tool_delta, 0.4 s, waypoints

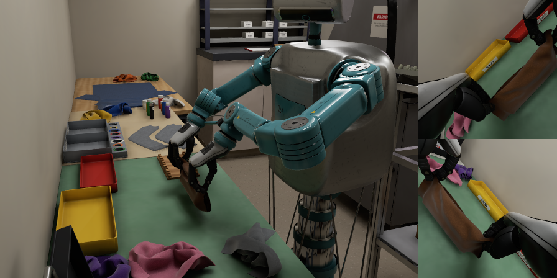R -87 487 1245, 0 100 0, -86 0 -51, 0, tips 12 47 121, 23 55 125, 4 56 126. L -16 482 1054, 3 100 1, 97 -3 25, 0, tips 17 -44 122, 17 -58 125, 4 -52 123. Base. Camera 589, 0 31 95, 100 0 0

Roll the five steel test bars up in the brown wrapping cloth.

R494521481500500503500t506523488i497480490m501488494 L499474485500500503500t502476488i503521490m500505497 B500500500
